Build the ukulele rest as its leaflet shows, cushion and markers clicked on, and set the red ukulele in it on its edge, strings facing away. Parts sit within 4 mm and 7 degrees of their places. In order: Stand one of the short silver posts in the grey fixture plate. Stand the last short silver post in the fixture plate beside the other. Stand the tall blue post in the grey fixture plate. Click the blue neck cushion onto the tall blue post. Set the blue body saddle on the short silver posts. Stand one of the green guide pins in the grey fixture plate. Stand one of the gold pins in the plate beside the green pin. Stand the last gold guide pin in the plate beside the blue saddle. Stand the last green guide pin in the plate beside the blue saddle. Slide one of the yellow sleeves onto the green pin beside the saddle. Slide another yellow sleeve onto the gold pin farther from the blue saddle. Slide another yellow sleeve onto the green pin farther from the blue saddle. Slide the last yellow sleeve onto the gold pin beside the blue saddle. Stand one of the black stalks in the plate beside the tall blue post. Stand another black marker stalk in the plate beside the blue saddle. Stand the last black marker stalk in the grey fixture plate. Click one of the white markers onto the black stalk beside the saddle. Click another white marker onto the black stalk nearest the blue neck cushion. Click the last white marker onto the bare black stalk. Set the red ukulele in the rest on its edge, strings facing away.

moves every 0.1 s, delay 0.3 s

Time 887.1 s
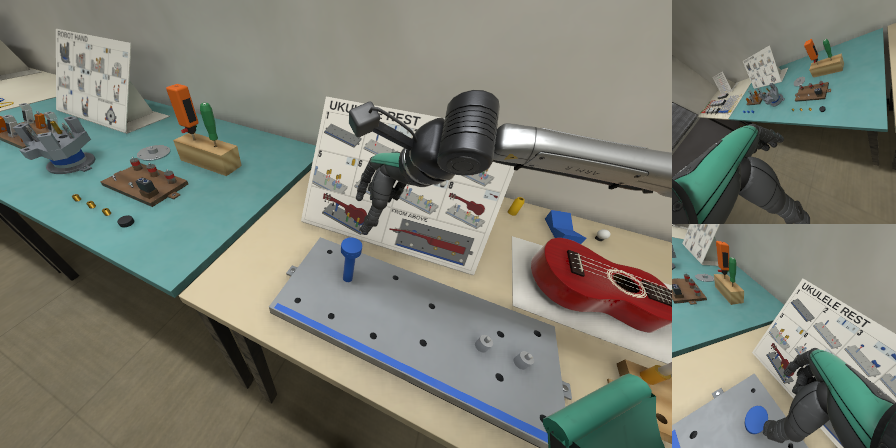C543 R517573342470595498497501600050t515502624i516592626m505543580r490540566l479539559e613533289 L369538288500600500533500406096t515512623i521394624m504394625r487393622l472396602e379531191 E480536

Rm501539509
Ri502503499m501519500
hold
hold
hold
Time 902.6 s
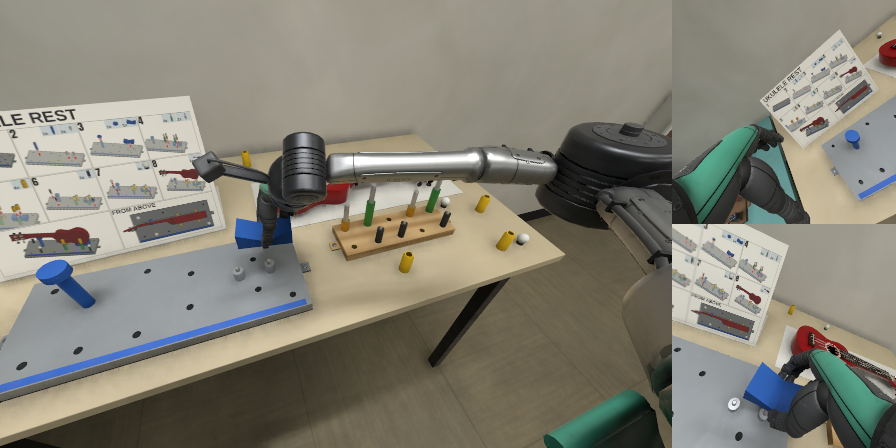C543 R469592338475597493472500596043t515517624i523575626m506575625r490543556l478541551e574540317 L370538288500600500533500406096t515512623i521394624m504394625r487393622l472396602e379531191 E480536

hold
hold
hold
hold
R501499499500500501500
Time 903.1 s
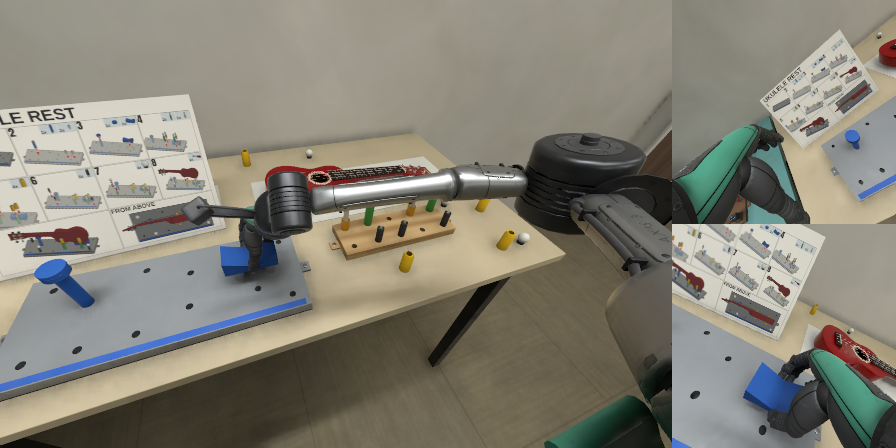C543 R466598336476597492466500594043t515517624i523575626m506575625r490543556l478541551e572542317 L370537288500600500533500406096t515512623i521394624m504394625r487393622l472396602e379531191 E480536

R502499499501499501500
R502501499501499501500
R501503499
R500504499
R500504500
R500504500
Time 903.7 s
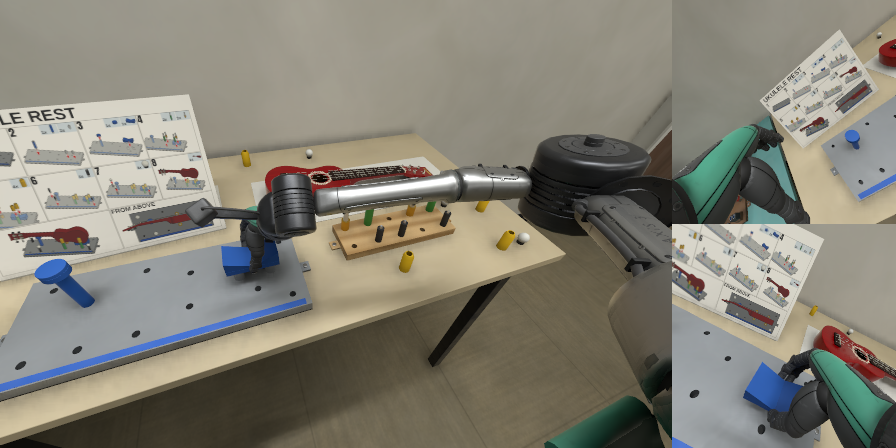C543 R467599336475596492466499594043t515517624i523575626m506575625r490543556l478541551e573543316 L370537288500600500533500406096t515512623i521394624m504394625r487393622l472396602e379531191 E480536

R500503500
R500503500
R500504500
hold
Rt500517497
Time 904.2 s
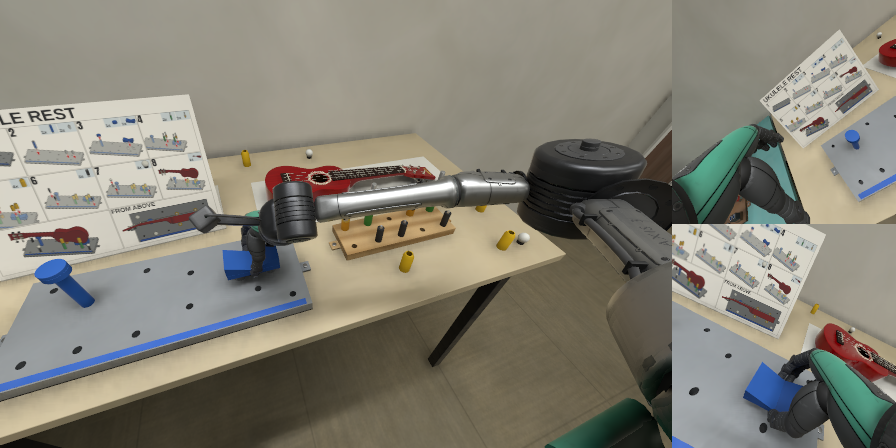C543 R467601336475596492466498594043t515517624i523575626m506575625r490543556l478541551e573544316 L370537288500600500533500406096t515512623i521394624m504394625r487393622l472396602e379531191 E480536

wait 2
Rt500509499i500495499m500496499
Rt501500500i500500501m500499500
R500499500t500499500i500501500m500501500
R500497500t500499500i500502500m500502500
R500491499t500498500i500502500m500502500
R500484500t500498500i500503500m500503500
R501483500t500493500i500507500m500507500r500499504l500500502
